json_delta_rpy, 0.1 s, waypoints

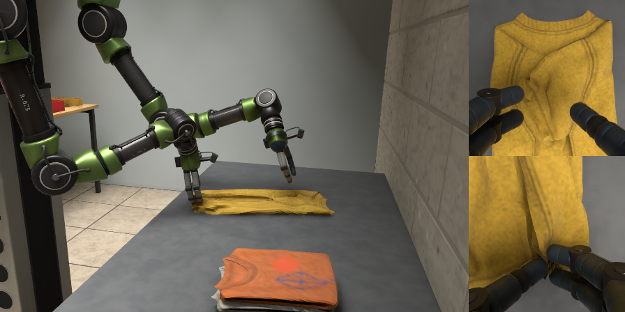R 433 78 834, 20 -14 -97, 14 -98 17, 0, tips 0 -8 144, 12 8 145, -12 9 146. L 700 185 894, 35 2 -94, 3 -100 0, 39, tips 0 29 145, 12 -28 147, -12 -27 147. Base. Camera 771 -998 1268, -20 95 -26, 98 21 1

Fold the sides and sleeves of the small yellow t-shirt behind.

{"right": {"position": {"x": -3.5, "y": 15.7, "z": -6.0}, "rotation": {"roll": -2.0, "pitch": -0.3, "yaw": -0.4}, "thumb": {"thumb_x": 0.0, "thumb_y": 4.2, "thumb_z": -1.7}, "index": {"index_x": 0.0, "index_y": -3.5, "index_z": -1.3}, "middle": {"middle_x": 0.0, "middle_y": -4.6, "middle_z": -2.0}}, "left": {"position": {"x": -0.3, "y": -0.3, "z": 0.0}, "thumb": {"thumb_x": 0.0, "thumb_y": 0.1, "thumb_z": 0.0}, "index": {"index_x": 0.0, "index_y": -0.1, "index_z": -0.1}, "middle": {"middle_x": 0.0, "middle_y": -0.4, "middle_z": 0.0}}}
